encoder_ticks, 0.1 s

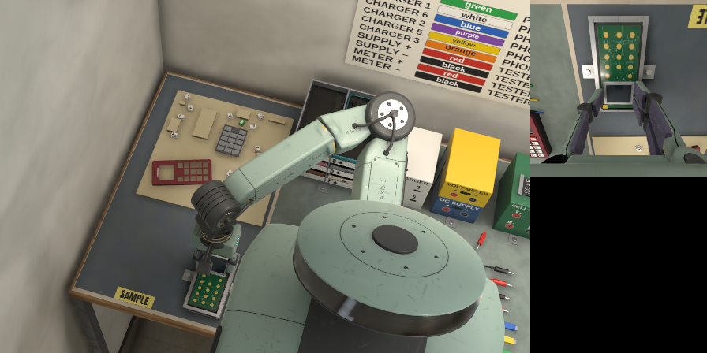R joints 1 106 -78 140 -71 86 -39, 318 284 39, 1 0 -100, 2 100 0, 47. Torso joints 577. Base. Camera -330 93 1525, 50 9 -86, 26 -97 5
2059,3259,1163,3643,1246,3021,1605,47,577,0,0,2048

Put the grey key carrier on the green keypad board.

2077,3266,1188,3626,1270,3037,1598,60,577,0,0,2048
